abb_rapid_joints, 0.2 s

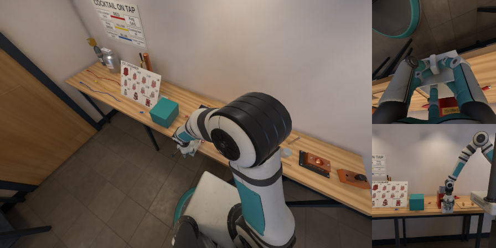R joints -65 30 124 -24 28 73, 280 367 67, 18 -7 -98, 95 26 15, 15, tips 0 -20 145, 22 -5 145, 5 13 142, -8 10 141, -5 -9 138. Torso joints 706. Base. Camera 2 225 839, 48 27 -83, 50 -87 0
MoveAbsJ [-65.4,29.5,124.4,-24.2,27.5,72.6], vmax, fine, tool0;
g_MoveTo 14.6;
Set_thumb [0.0,-19.5,145.3];
Set_index [21.5,-4.6,145.1];
Set_middle [5.0,13.0,141.9];
Set_ring [-7.5,10.0,141.1];
Set_little [-5.3,-9.1,138.0];
Set_torso [705.9];
Set_base [0.0,0.0,0.0];

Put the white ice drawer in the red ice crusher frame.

MoveAbsJ [-65.7,29.6,124.9,-27.0,27.1,75.0], vmax, fine, tool0;
g_MoveTo 0.0;
Set_thumb [0.0,-10.5,139.7];
Set_index [6.3,-1.8,136.9];
Set_middle [3.2,4.3,137.1];
Set_ring [-3.5,5.0,137.4];
Set_little [-6.0,-1.6,137.6];
